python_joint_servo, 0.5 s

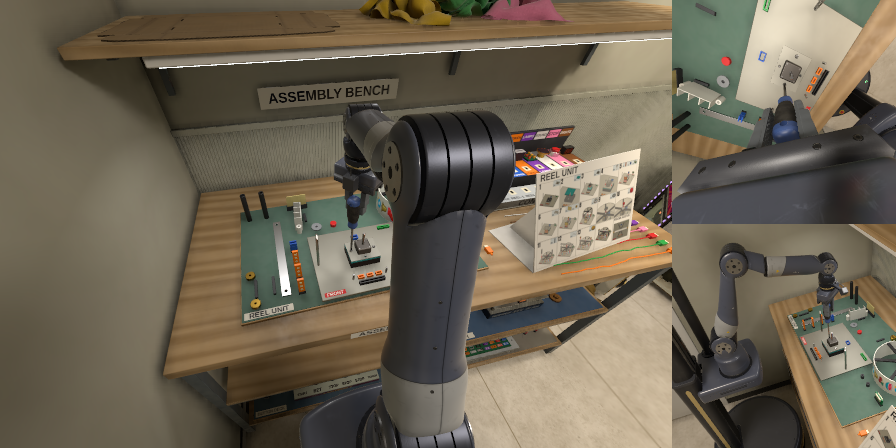R joints 6 29 73 1 79 43, 530 -50 227, 0 1 -100, -76 -65 0, 31. Torso joints 519. Base. Camera 20 133 688, 70 -18 -70, -25 -97 0
arm.servo_j([0.111, 0.506, 1.266, 0.011, 1.375, 0.755])
arm.gripper.move(0.031)
torso.move(0.519)
base.move(0.000, 0.000, 0.000)

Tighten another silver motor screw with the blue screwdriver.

arm.servo_j([0.118, 0.499, 1.289, 0.011, 1.360, 1.270])
arm.gripper.move(0.022)
